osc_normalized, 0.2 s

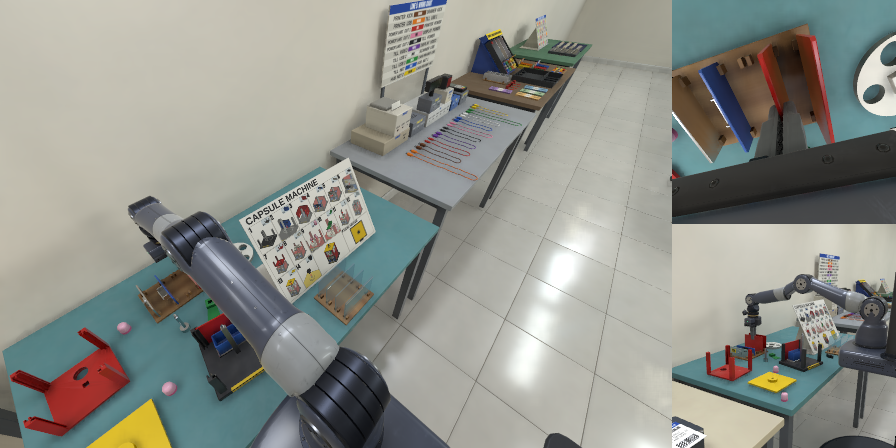R 733 14 852, 0 -1 -100, 0 -100 1, 3. Base. Camera -4 92 1560, 47 -54 -70, -75 -66 0

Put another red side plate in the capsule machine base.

[-0.007, -0.001, 0.101, 0.000, 0.000, 0.000, 1.00, 0.000, 0.000, 0.000]
